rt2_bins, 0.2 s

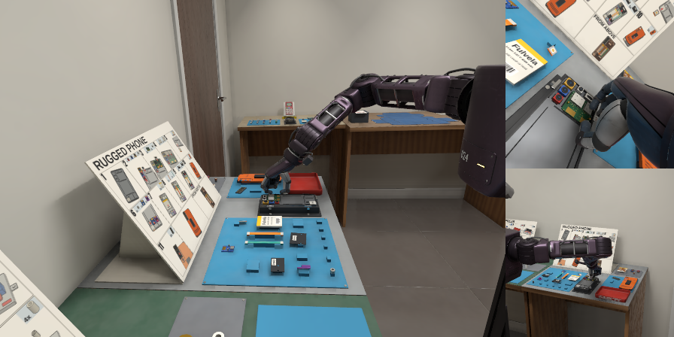R 529 -239 33, 0 0 -100, 100 10 0, 11, tips 14 22 91, 15 56 92, 5 36 62, -8 34 55, -18 33 50. Base. Camera 432 606 411, 18 -93 -32, -98 -18 -4

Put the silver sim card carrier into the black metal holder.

0 133 136 133 134 130 127 206 128 127 128 128 129 128 128 128 128 128 128 128 128 128 128 128 128 128
